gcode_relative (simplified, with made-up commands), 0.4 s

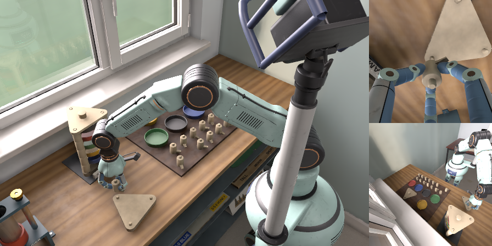R 465 386 97, -1 0 -100, -55 84 1, 23, tips 0 -18 146, 18 11 146, -17 10 146. Base. Camera -195 761 1041, 50 -56 -66, -74 -67 2

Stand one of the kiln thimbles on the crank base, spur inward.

G91 G1 X0.1 Y4.9 Z-2.8 A0.2 B-0.4 C0.4 S8.5
M100 (thumb) 0.0 -1.0 1.1
M100 (index) -0.2 -0.5 -1.2
